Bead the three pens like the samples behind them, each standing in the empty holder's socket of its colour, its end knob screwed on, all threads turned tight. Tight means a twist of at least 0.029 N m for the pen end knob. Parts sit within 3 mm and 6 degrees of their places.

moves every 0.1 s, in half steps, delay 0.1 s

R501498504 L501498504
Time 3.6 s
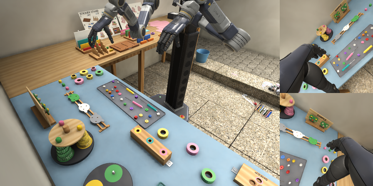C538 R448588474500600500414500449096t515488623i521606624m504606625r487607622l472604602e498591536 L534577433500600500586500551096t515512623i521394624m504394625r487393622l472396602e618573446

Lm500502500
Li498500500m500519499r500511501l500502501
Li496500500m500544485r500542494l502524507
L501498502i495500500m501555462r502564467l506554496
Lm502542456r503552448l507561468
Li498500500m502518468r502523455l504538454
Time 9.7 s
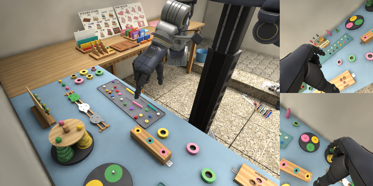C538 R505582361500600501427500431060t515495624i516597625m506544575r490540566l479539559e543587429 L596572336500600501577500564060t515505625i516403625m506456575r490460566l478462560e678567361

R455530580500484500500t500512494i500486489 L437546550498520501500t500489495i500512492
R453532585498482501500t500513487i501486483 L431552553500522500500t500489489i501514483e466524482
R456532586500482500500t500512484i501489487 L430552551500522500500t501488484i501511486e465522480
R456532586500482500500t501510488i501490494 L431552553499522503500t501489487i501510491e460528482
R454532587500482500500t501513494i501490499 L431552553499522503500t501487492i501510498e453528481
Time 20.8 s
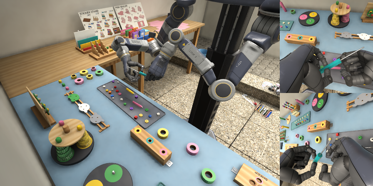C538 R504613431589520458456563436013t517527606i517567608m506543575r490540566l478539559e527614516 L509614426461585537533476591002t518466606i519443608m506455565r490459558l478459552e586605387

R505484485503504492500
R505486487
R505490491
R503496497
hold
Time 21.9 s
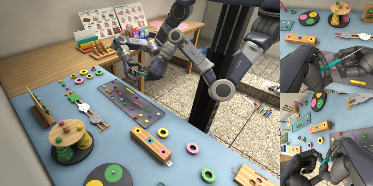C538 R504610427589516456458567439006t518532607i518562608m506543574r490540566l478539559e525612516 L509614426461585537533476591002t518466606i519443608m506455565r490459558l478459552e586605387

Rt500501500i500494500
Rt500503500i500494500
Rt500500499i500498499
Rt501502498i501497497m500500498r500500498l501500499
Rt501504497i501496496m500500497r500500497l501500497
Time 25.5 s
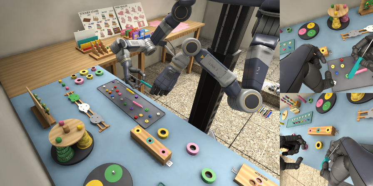C538 R505616411587541471452554431002t518534606i519557608m506545562r490543556l478541551e513607508 L519615394485592535565483574012t518472606i518434608m507456574r490460566l478461559e606606371

R509516438496484532500 L519522422486534497500e550500479
R509516438496484532500 L519524422486534497500e544498481
R509516438496482532500 L519524422486534497500e542496482
R508516436495482530500 L519524422485532500500e538492482
R508516436495484530500 L518522423485532500500
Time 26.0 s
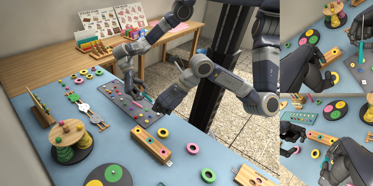C538 R506622393575564484451536420002t518534606i519557608m506545562r490543556l478541551e504601495 L524622371496597525585490551012t518472606i518434608m507456574r490460566l478461559e619606366

R509516438495484530500 L518522423486534502500
R507516439493484531500 L518524423486534502500
R507516439493484531500 L519524422486534502500
R509516438493482531500 L518522423486534504500
R509516438492482532500 L518522423487534505500
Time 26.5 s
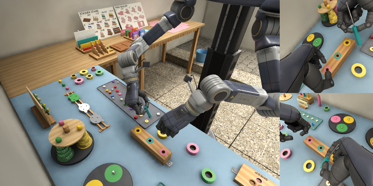C538 R507628375555583491458518411002t518534606i519557608m506545562r490543556l478541551e500595480 L529629349501599513598496522012t518472606i518434608m507456574r490460566l478461559e626603362

R507516439492484532500e495476448 L518524423485534506500
R508514440493484529500 L518522425485534506500
R507514445492484527500 L516520430487532505500
R506512456492488523500 L512516447491524504500
R505508472494492516500 L509512466493516505500
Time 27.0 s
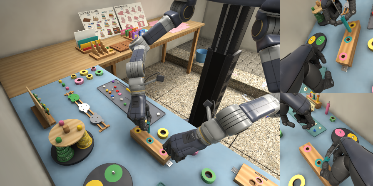C538 R508633359533594492470502405002t518534606i519557608m506545562r490543556l478541551e501590467 L533635328498600502600502493012t518472606i518434608m507456574r490460566l478461559e627598358

R504502488 L505504485495510504500
hold
L502498504499500498500
hold
hold
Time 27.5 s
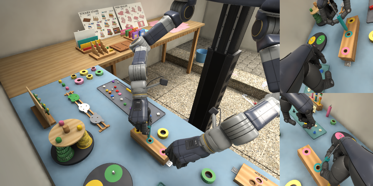C538 R508633357530595491471500404002t518534606i519557608m506545562r490543556l478541551e501590466 L534636326497600500599503488012t518472606i518434608m507456574r490460566l478461559e627598357

hold
R500498504 L499498503
R499498507 L498498505
hold
hold
hold
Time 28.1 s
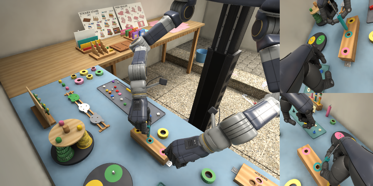C538 R508633358530595491471500404002t518534606i519557608m506545562r490543556l478541551e501590466 L534636326497600500599503489012t518472606i518434608m507456574r490460566l478461559e627598357

R510508498496502502500
R516514496494502502500
R512510497
R504506500498500501500
R501506502
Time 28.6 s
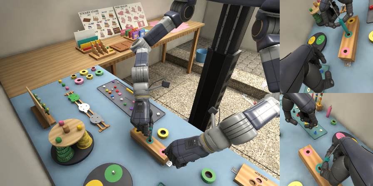C538 R510636356529595488470497405002t518534606i519557608m506545562r490543556l478541551e502592466 L534636326497600500599503489012t518472606i518434608m507456574r490460566l478461559e627598357

R499506503
R501506502
R502506504
R502508504
R500510504
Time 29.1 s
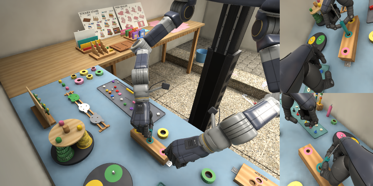C538 R510638357529595488470497405002t518534606i519557608m506545562r490543556l478541551e503593467 L534636326497600500599503489012t518472606i518434608m507456574r490460566l478461559e627598357

R501510502
R501508502
hold
hold
hold
R501508502
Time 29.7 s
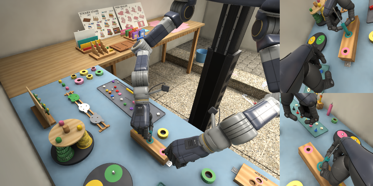C538 R510640357529595488470497405002t518534606i519557608m506545562r490543556l478541551e504594467 L534636326497600500599503489012t518472606i518434608m507456574r490460566l478461559e627598357

R501520502
R502522504
R502520504e502502499
R501516502e501498497
R499510503
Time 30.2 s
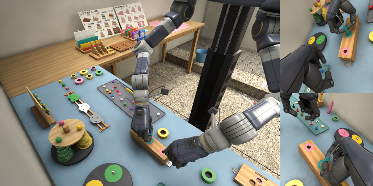C538 R510645357529595488470497405002t518534606i519557608m506545562r490543556l478541551e505595466 L534636326497600500599503489012t518472606i518434608m507456574r490460566l478461559e627598357

hold
hold
Rt499502499i500495497 Lt500499500i500501500
Rt500501500i500498499 Lt499497499i500503499m500500499r500500499l501499499
Rt500499500i500501500 Lt500498500i500502500m500500501r500500501l501500500
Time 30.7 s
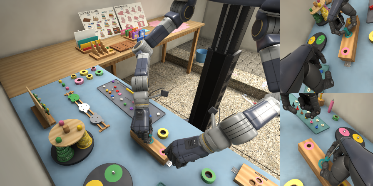C538 R510646357529595488470497405002t518534606i518557608m506545562r490543556l478541551e505595466 L534636326497600500599503489012t518472606i518434608m507456574r490460566l478461559e627598358

Rt500497500i500502500 Lt500498499i500502499m499500500r500499500
Rt500496501i500503500 Lt500501500i500500501m500500501r500500501l500500501
Rt500495501i500504500 Lt500500501i500500501
Rt499495501i499508500m500499505r500498504l500500503 Lt500500501i500499500
Rt499498499i499507499m500498507l500499503 Li500500499
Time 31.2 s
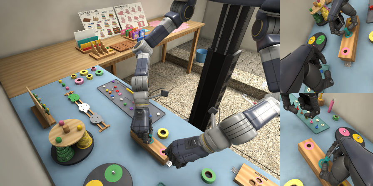C538 R510646357529595488470497405009t518529607i518561608m506545562r490543556l478541551e505595466 L534636326497600500599503489009t518470607i518436609m506457574r490460566l479461560e627598358

Rm500499508r500498507l501498506
Rm500500506r500500504l500499503
Rm500500505r500500504
Rr500500502l500500502
Rr500500502
